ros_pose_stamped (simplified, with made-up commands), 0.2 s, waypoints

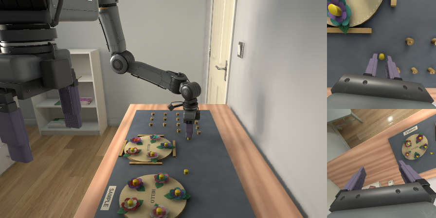R 326 -430 374, 0 0 -100, 0 100 0, 94. L 420 248 43, 0 0 -100, -9 100 0, 25. Base. Camera 580 -662 530, -28 89 -37, 96 29 -1
right_pose: {position: {x: 0.3256, y: -0.4298, z: 0.3736}, orientation: {x: 0.000, y: 1.000, z: 0.000, w: 0.000}}
right_gripper: {position: 0.0940}
left_pose: {position: {x: 0.4196, y: 0.2483, z: 0.0427}, orientation: {x: 0.047, y: -0.999, z: -0.002, w: 0.002}}
left_gripper: {position: 0.0255}
base: {forward: 0.0000, left: 0.0000, turn_left: 0.000}

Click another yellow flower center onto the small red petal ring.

right_pose: {position: {x: 0.3254, y: -0.4296, z: 0.3735}, orientation: {x: 0.000, y: 1.000, z: 0.000, w: 0.000}}
left_pose: {position: {x: 0.4189, y: 0.2484, z: 0.0323}, orientation: {x: 0.047, y: -0.999, z: -0.001, w: 0.001}}
base: {forward: -0.0001, left: 0.0001, turn_left: 0.000}
